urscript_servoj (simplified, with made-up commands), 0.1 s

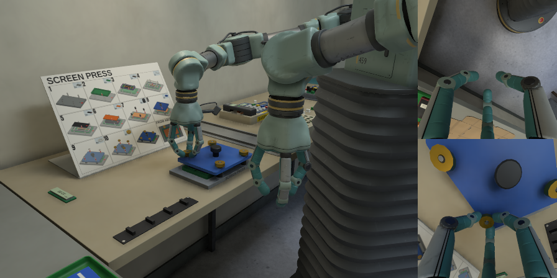R joints 77 19 -86 72 -134 103 131, 581 -97 856, 0 0 -100, 34 94 0, 21, tips 0 -21 147, 15 10 146, -11 13 145. L joints 108 52 -124 112 -110 81 -130, 452 291 921, 0 0 -100, -96 -29 0, 36, tips 0 26 146, 23 -13 147, -23 -13 147. Torso joints 375. Base. Camera 675 832 1229, -16 -93 -34, -99 17 0
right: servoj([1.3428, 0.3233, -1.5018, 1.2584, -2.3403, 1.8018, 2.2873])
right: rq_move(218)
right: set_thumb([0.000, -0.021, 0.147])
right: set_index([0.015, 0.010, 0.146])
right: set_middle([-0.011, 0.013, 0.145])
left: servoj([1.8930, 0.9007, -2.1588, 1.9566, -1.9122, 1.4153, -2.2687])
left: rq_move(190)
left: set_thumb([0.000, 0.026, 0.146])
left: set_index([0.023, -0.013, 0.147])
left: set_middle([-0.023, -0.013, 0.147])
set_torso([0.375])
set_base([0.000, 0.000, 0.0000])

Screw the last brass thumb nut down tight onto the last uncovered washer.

right: servoj([1.3418, 0.3266, -1.4986, 1.2602, -2.3435, 1.8025, 2.2972])
right: rq_move(245)
right: set_thumb([0.001, -0.009, 0.142])
right: set_index([-0.001, 0.006, 0.139])
right: set_middle([-0.006, -0.003, 0.139])
left: rq_move(189)
left: set_thumb([0.000, 0.027, 0.146])
left: set_index([0.023, -0.014, 0.147])
left: set_middle([-0.023, -0.013, 0.146])
set_base([0.000, 0.000, -0.0004])
